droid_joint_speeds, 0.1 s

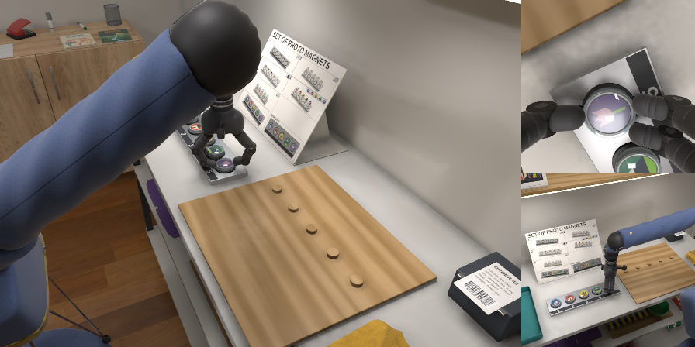R joints 127 17 -112 109 -68 29 30, 671 37 30, 1 1 -100, -88 47 0, 42, tips 0 -33 157, 15 31 159, -15 31 159. Torso joints 372. Base. Camera 338 -868 672, 36 74 -57, 90 -44 0

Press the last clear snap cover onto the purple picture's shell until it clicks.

[0.07, 0.00, -0.01, -0.01, 0.01, 0.06, 0.00, 0.83, 0.000, 0.000, 0.000, 0.000, 0.000, 0.000, 0.000, 0.000, 0.000, 0.006, 0.000, 0.000, 0.00]
